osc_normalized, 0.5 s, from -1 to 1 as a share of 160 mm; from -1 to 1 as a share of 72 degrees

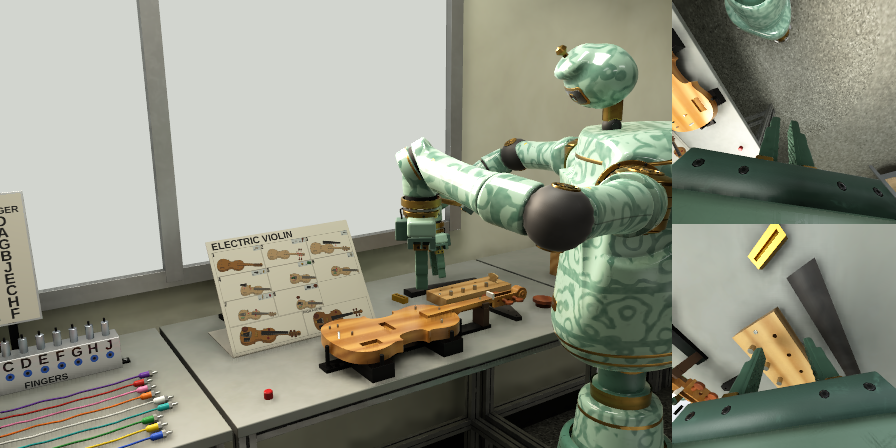R 419 -482 79, -13 14 -98, 33 -93 -18, 54. L 420 300 314, -1 0 -100, -7 100 0, 13. Base. Camera 348 1404 684, 19 -95 -23, -98 -19 -3

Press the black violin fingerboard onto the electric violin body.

[0.218, -0.268, -0.112, -0.077, -0.096, 0.244, 0.01, 0.000, 0.000, 0.000, 0.000, 0.000, 0.000, 0.76, 0.000, 0.000, 0.000]
